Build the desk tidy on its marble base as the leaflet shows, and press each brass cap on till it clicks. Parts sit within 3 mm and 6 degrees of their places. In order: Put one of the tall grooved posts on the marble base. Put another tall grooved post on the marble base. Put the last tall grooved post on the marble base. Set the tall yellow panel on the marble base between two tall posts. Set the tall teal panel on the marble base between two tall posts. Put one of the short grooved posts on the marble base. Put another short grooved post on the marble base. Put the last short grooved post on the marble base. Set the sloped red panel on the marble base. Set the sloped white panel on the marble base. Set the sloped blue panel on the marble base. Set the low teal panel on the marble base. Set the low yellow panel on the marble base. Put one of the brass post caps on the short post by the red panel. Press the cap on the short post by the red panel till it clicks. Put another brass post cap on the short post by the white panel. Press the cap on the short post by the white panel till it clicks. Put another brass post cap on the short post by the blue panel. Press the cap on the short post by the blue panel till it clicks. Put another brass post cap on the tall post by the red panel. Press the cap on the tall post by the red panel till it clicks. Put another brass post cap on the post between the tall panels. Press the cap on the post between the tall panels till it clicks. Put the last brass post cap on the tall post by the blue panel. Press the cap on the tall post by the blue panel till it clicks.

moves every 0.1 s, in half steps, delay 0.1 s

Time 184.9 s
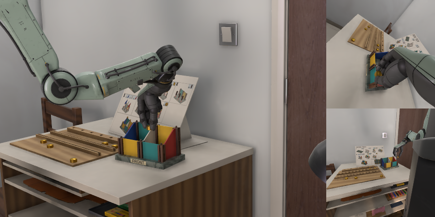C513 R487620681501600502453499588016t519536649i530572649m508571650r487551567e425574629

R537538512500478500500
R525526507500488500500
R513516502499494498500
R504508501
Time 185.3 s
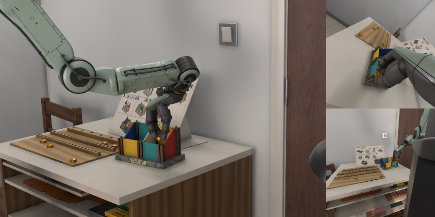C513 R494629683499600501439499579016t519536649i530572649m508571650r487551567e436568633

hold
R500500500500500500500
hold
hold
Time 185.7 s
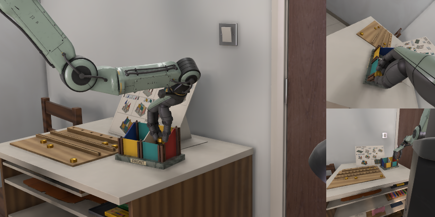C513 R495630683500600501438499578016t519536649i530572649m508571650r487551567e437567634

hold
R500502500501500498500
R498504501
R498508501499500498500
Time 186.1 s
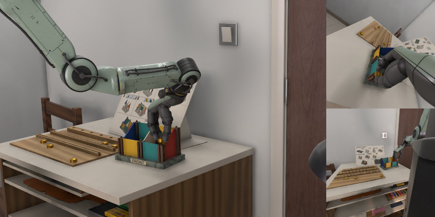C513 R495631683501600501438500578016t519536649i530572649m508571650r487551567e437567633

R500510500
R500508500
hold
hold
